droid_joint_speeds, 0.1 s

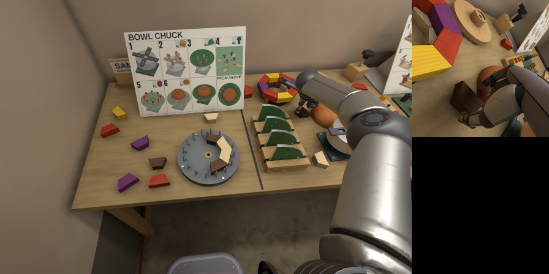R joints 98 42 46 49 -99 -56 84, 620 -445 887, 0 0 -100, 42 -91 0, 31, tips 13 9 105, 12 69 105, 5 36 62, -8 34 55. Torso joints 782. Base. Head -6 54. Camera 124 -10 1444, 58 -6 -81, -10 -100 0

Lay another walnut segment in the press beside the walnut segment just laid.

[-0.05, -0.02, -0.02, -0.05, 0.02, 0.05, 0.01, 0.68, 0.000, 0.000, 0.000, 0.000, 0.000, 0.000, 0.000, 0.000, 0.000, 0.000, 0.000, 0.000, 0.000, 0.000, 0.000, 0.00, 0.00, 0.00]
